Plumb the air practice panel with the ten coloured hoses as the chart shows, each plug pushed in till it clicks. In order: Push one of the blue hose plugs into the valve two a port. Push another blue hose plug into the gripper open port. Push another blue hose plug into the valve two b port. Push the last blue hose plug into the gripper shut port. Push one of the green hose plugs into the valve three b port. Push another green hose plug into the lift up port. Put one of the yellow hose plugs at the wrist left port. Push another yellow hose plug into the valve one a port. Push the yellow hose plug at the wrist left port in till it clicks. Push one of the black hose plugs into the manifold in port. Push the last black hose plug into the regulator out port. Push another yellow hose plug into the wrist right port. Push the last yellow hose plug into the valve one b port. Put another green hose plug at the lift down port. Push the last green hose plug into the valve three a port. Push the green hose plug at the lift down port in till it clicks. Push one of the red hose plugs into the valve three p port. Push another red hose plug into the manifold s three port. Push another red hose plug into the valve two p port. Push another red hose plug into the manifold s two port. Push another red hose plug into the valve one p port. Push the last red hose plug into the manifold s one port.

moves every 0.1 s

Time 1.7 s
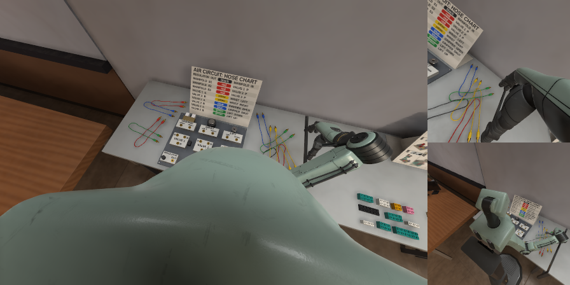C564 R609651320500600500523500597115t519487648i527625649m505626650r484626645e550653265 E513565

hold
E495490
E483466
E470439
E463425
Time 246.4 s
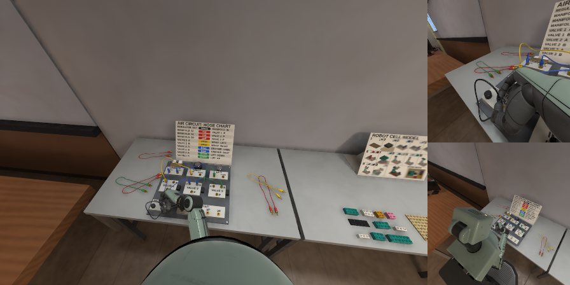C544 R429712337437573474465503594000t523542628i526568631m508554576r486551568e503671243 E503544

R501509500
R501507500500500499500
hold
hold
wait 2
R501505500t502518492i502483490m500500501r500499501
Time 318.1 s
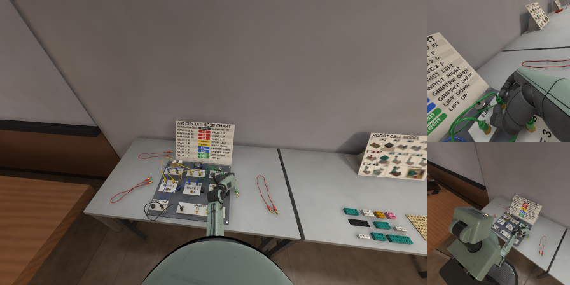C544 R518711389472560575595509528008t522537629i524576631m508552589r487548580e503671249 E503544

Rt500502500i500498500r500500499
Rt500505500i501495500
Rr500500499
Ri501495500
Ri500495500
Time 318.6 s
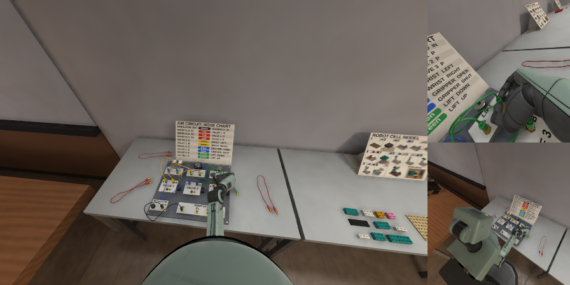C544 R518711389472560575595509528003t522540629i524571631m508552589r487548580e503671249 E503544

Rt500497499i499500500
Rt501506496i501493496m500500498r500500498
Rt502515492i503486492m500499496r500500496
Rt502520490i504481489
Rt502516492i503483490m500500496r500500496
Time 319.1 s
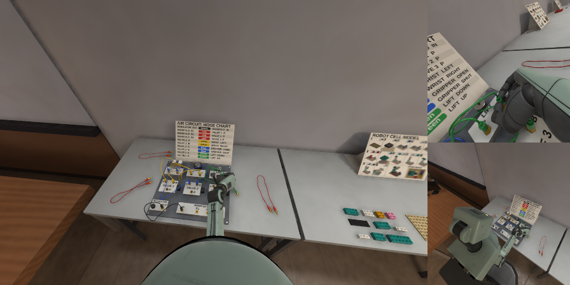C544 R518711389472560575595509529000t522542627i525569630m508552586r487548576e503671249 E503544

Rt502514494i503485492m500500496r500500497
Rt501510496i501489494m500500496r500500497
Rt501508497i498491495m500500496r500501497
Rt502510496i496490494m500500496r500501497
Rt503512495i500487492m500500496r500501497
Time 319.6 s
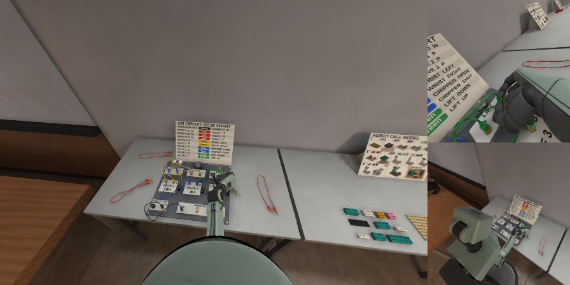C544 R518710389472560575595509529000t521543627i526568631m508552581r487549572e503671249 E503544

Rt503514494i501485491m500500497r500501497
Rt504516493i503483489m500501498r500501497
Rt504517491i503481488m500501498r500501498
R501504500t503518491i498483488m500502499r500502499
R501509500m500501499
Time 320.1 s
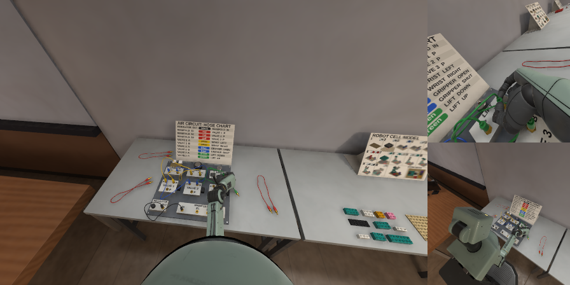C544 R518710389472560575595509529000t520543627i526568631m508553576r487551568e504671249 E503544

R501512499
R500513498
R500515497
R500516497
R500516497
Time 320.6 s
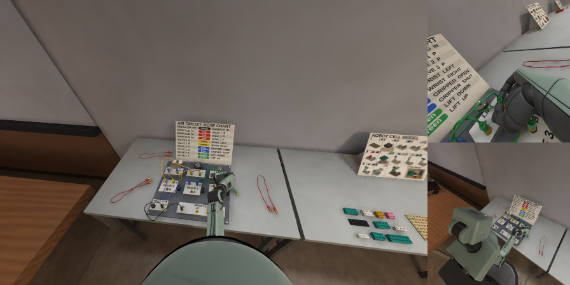C544 R518711390472559576595508529000t522542627i525568630m508554576r487552568e503671250 E503544

hold
hold
hold
hold
R500512497
R500509497
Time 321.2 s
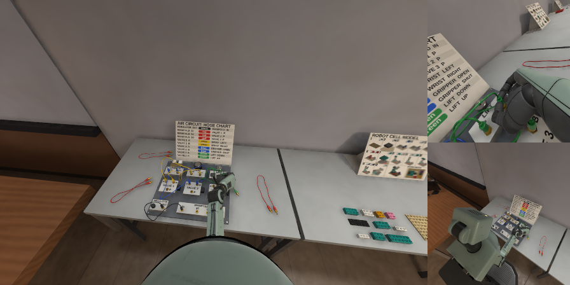C544 R518711390472559576595508529000t522542627i525568630m508554576r487552568e503671251 E503544

R500506497
R500503497
R500501497
R500500498
R500500498
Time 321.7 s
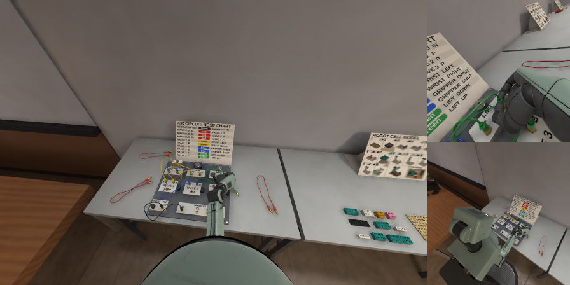C544 R518710389472560575595509529000t521543627i524568631m508554576r487552568e503671249 E503544

R500499498
hold
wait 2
R500499498
R500498498
R500497499
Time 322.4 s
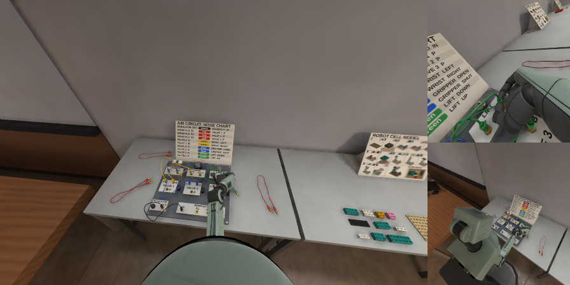C544 R518710389472560575595509529000t520543627i524568631m508554576r487552568e503671249 E503544

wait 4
R500497499
hold
R501496500
hold
R500495499
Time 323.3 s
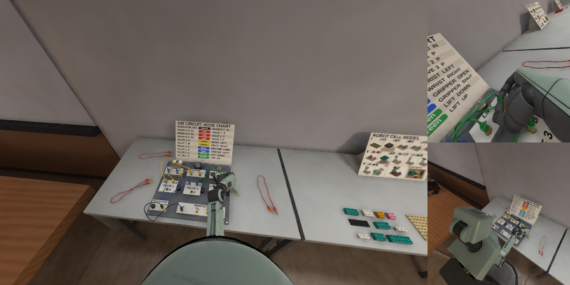C544 R518710389472560575595509529000t520543627i524568631m508554576r487552568e503671249 E503544

hold
hold
hold
hold
R500501499
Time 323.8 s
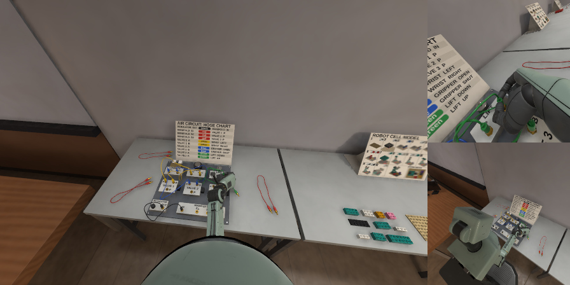C544 R518709389472560575595509529000t520543627i524568631m508554576r487552568e503671249 E503544

Rt504514493i503485491
R501502499t501505498i501495498
Rt499500500i499500500
Rt499499500i498501500
R500501500
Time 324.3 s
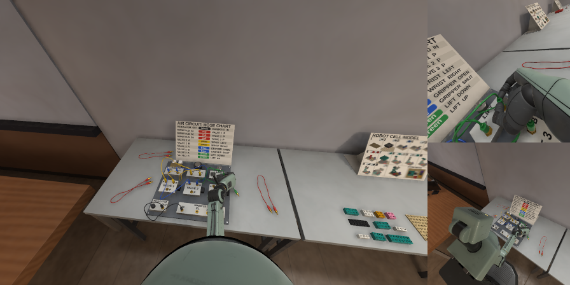C544 R518709389472560575595509529001t520541628i524570632m508554576r487552568e503671249 E503544

Rt500499500i500501499
Rt500497500i499503499
Rt501493501i498508499m500499504r500498503
Rt502492501i498509499m500499507r500499506
Rt502496501i499505500m500500507r500499506
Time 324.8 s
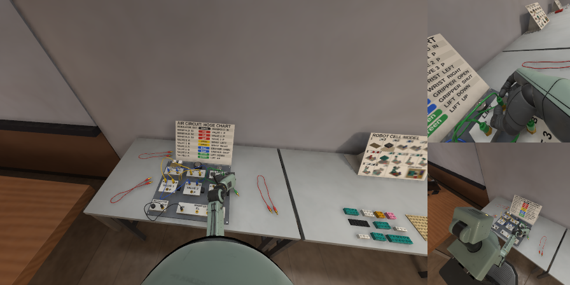C544 R518710389472560575595509529013t521534628i523578630m508553581r487551572e503671249 E503544

Rt501500500i500501500m500500507r500499507
Rm500500507r500498505
Ri500499500r500498505
hold
hold
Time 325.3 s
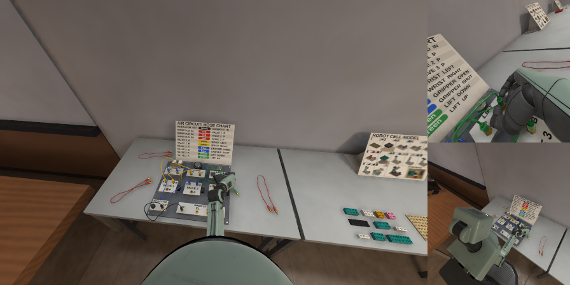C544 R518710389472560575595509529011t522535628i523578631m508553589r487548579e503671249 E503544

R500500498m500500501
R501498497
R503491493
R505483488499500499500
R507475484497498496500
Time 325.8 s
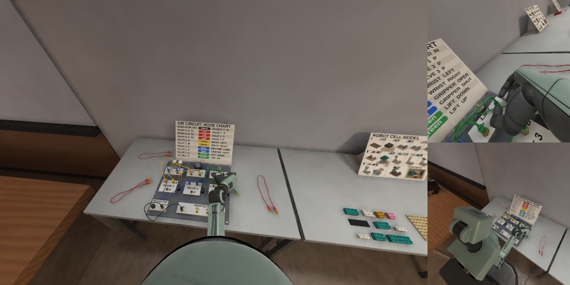C544 R520704385472562574595508529011t522535628i523578631m508553590r487548579e503671246 E503544

R509470483495495492500
R510474485491492487500
R510480489487490483500
R510487490485489481500
R510493490485488481500
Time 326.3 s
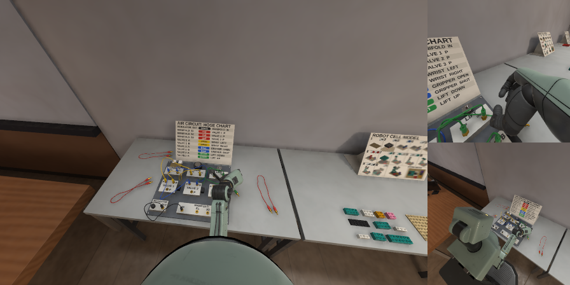C544 R526694376482582554589489545011t522535628i523578631m508553590r487548579e503671244 E503544

R510497490485487481500
R510499490485487482500
R510500489484487482500
R510501489484487483500
R509502490484486484500
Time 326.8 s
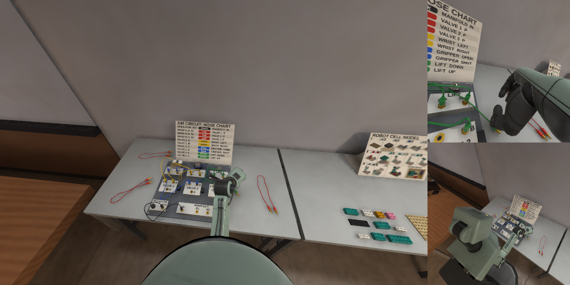C544 R531694370501596528570480568011t522535628i523578631m508553590r487548579e504671248 E503544

R509504490484486485500
R509508490485488487500
R508513490487489488500
R507520492490490491500
R505525493492493494500
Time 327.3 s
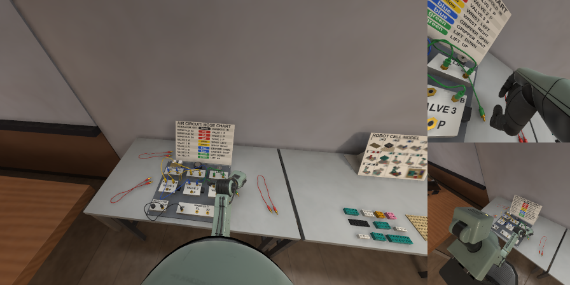C544 R537702363521598504547487587011t522535628i523578631m508553590r487548579e504671250 E503544

R503524496496496496500
R502522498
R501517499500500500500
R500511499
hold
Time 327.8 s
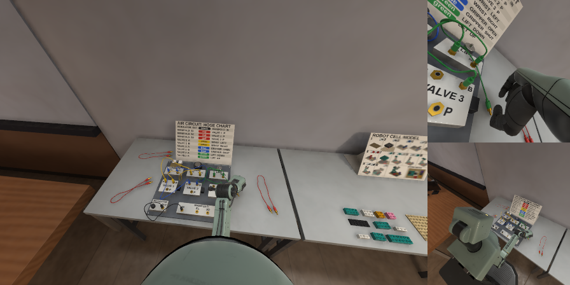C544 R538711362524597501544488589011t522535628i523578631m508553590r487548579e504671248 E503544

R500501500
hold
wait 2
R502507502498503503500
R504514504496507507500
R504517504496508507500
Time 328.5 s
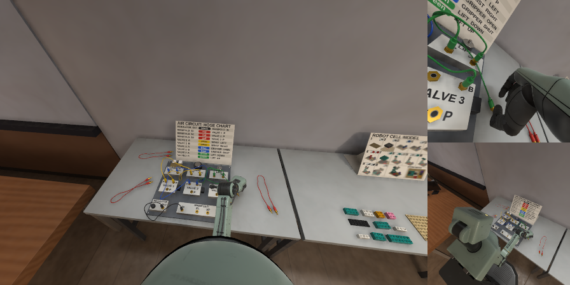C544 R539715363519598498549493587011t522535628i523578631m508553590r487548579e505671251 E503544

R503518504497507506500
R502517502498504504500
R501514501499501501500
R500511500
R500507500
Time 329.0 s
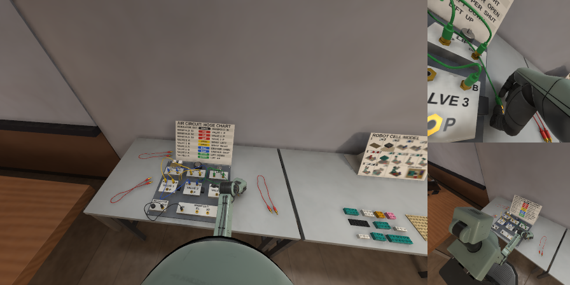C544 R540724364512599493555499583011t522535628i523578631m508553590r487548579e505670255 E503544

R500504499
hold
hold
Rt500501501i500498500
Rt501504500i501495500
hold
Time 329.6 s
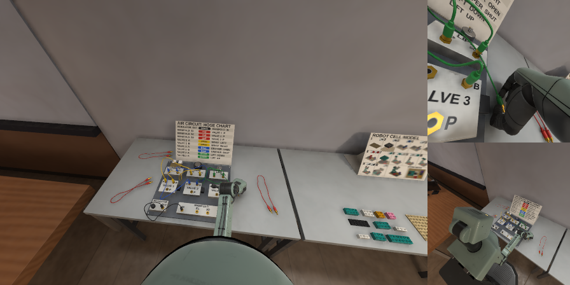C544 R540724363513599493555499583008t522537629i524575631m508553590r487548579e505670255 E503544

Rt500504500i500495500
Ri500495500
Ri501495500
Rt501500499i501497499
Rt502508495i502492495m500500497r500501497
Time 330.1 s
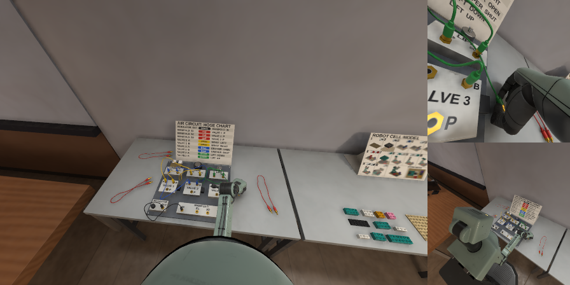C544 R540724363513599493555499583003t522539629i525570631m508553589r487548579e505670255 E503544

Rt502515491i502486491m500499496r500500496
Rt502517491i503485491
Rt502518491i503485492m500500496r500500497
Rt503518492i503485493m500500496r500500497
Rm500500496r500500497
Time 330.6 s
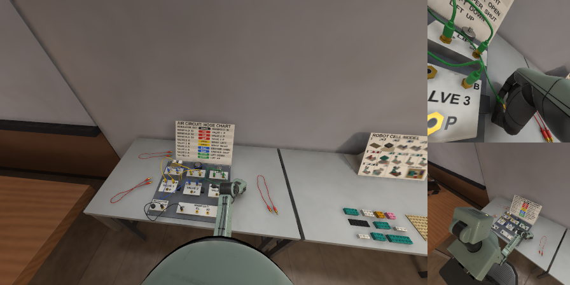C544 R540724363513599493555499583000t522541627i525567629m508552583r487549574e505670255 E503544

R500498500m500500496r500501497
R500495500m500500496r500501497
R500490500
R500486500m500501497r500501497
R500485500
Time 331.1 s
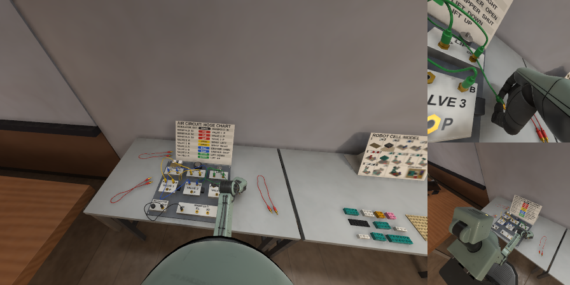C544 R540719363513599494555498583000t522541628i525567629m508553578r487550569e505670255 E503544

R500485500
R500491500m500501498r500501498
hold
hold
R504492504
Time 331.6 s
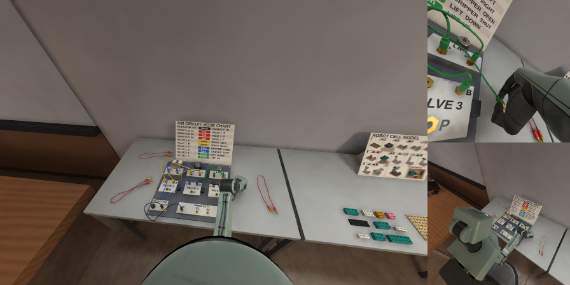C544 R540716363513599493555499583000t522541628i525567629m508554575r487551567e505670255 E503544

R509485509
R519489517
R527495526
R529491535
R523483539
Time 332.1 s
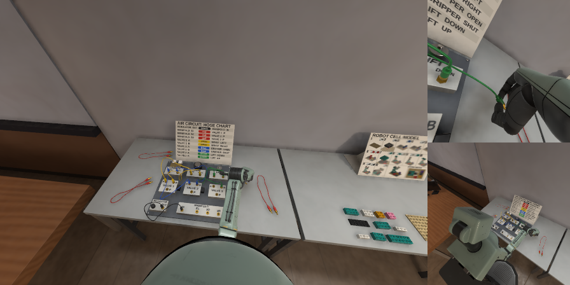C544 R552710377512599493555499583000t521541628i525567629m508554575r487551567e510667269 E503544

R499470532
R474459521
R461455514
R459456512501501500500
R463461510505507501500
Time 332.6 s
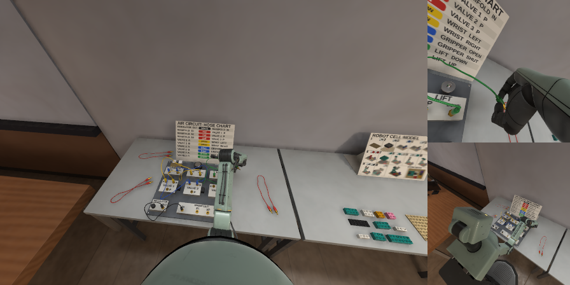C544 R537688388512599495557497582000t521541628i525567629m508554575r487551567e509663283 E503544

R467468507511514501500
R472478503514519501500t505518490
R477487499516522502500
R480496495517523502500
R483503492517522501500
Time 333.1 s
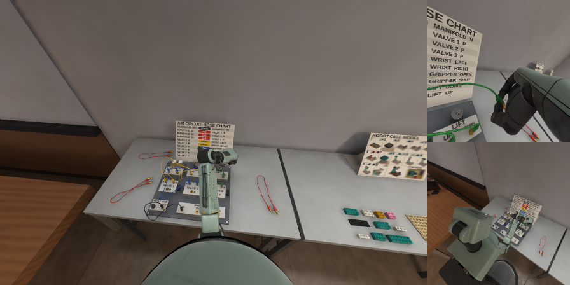C544 R524679389513597520584479550000t522541627i525567629m508554575r487551567e501664281 E503544

R486507491517522501500
R488509490516522501500
R489509491516522501500
R489511491516522502500
R490511491517522502500
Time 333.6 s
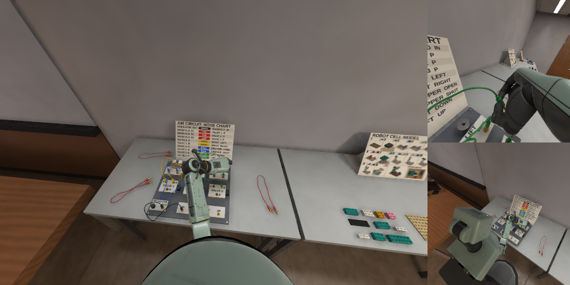C544 R517684385524587542596472503000t522541627i525567629m508554575r487551567e496666275 E503544

R490511490517522501500
R490511490516523501500
R490511490516523502500
R490513490516522502500
R489514490516522502500
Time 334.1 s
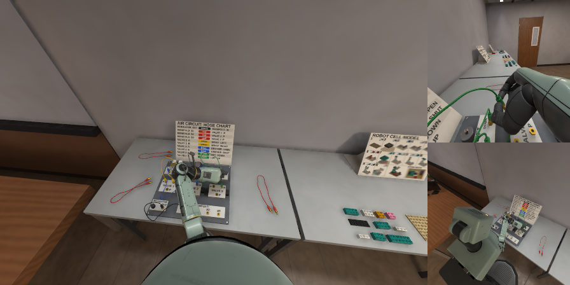C544 R513689380541573554589480459000t523541627i525567629m508554575r487551567e490664278 E503544

R489514490515520502500
R490514491513517502500
R490517490510514501500
R490518491508512501500
R493521493504507502500
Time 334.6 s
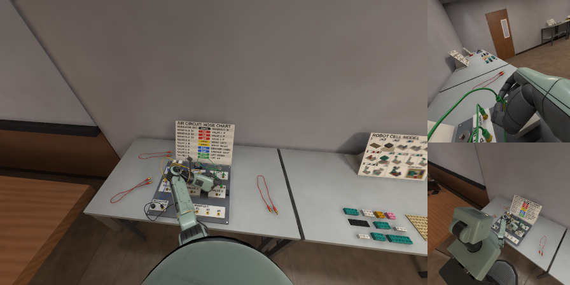C544 R508698374558560555571495430000t523541627i525567629m508554575r487551567e485661284 E503544

R496521497501503501500
R499518498500501501500
R500512500
R500506500
hold
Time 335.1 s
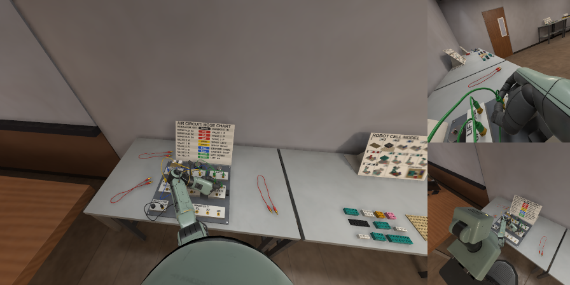C544 R507706373559561554570496428000t523541627i525567629m508554575r487551567e484660286 E503544

R500500500
hold
hold
hold
hold
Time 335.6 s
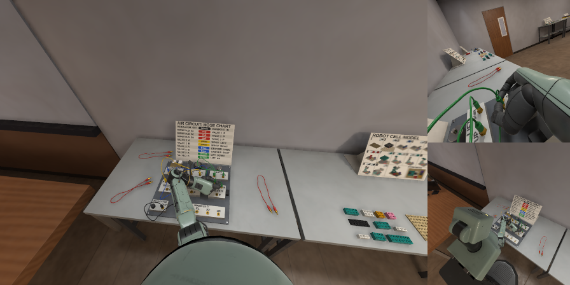C544 R507706373558561554570496429000t523541627i525567629m508554575r487551567e484660285 E503544

R499500500500499500500
R497503498500495499500
R496505496499492498500
R498506496499494499500
R499505499
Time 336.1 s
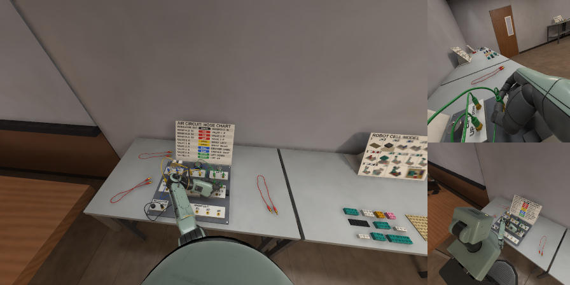C544 R506708373554561558576495435000t523541627i525567629m508554575r487551567e485662281 E503544

R500505500
R500504500
R500504500
R500504500
hold
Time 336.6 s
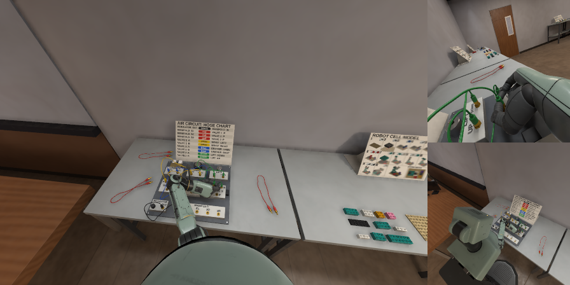C544 R506710373554561558576495435000t523541627i525567629m508554575r487551567e485662282 E503544

hold
R500501500
hold
hold
Rt504514493i502489495r500501500
Rt503511495i501492497
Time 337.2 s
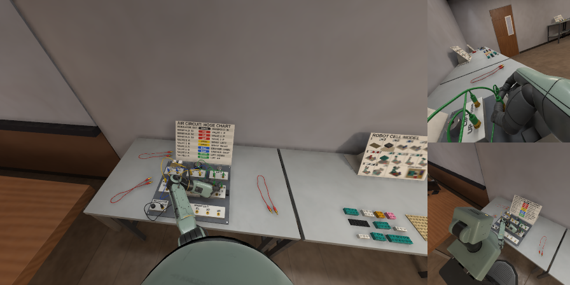C544 R506710373554561558576495435000t523541627i525567629m508554575r487551567e485662282 E503544

R498502498t503509496i501494498
R497503497t503508497i501495499
R498503498498500502500t502507497i500496499
R499502500495500505500t501506497
R500501500493500506500t500504498
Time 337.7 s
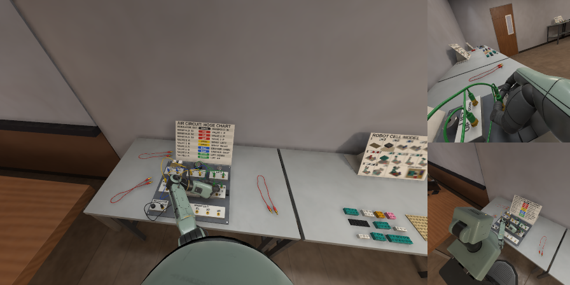C544 R505711372552565556576495435000t525543627i524568631m508554575r486552567e485662281 E503544

R500501500494500506500i501496498
R500502500496500504500t500503499
hold
hold
hold
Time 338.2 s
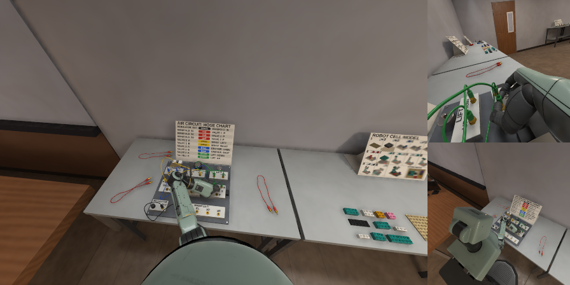C544 R504712371548571552576495435001t525541628i525569631m508554575r486552567e486662282 E503544

hold
Ri500496498
hold
Rt500505498i501495498m500500501r500499501
R500502500t500511495i502490495m500500502r500499502
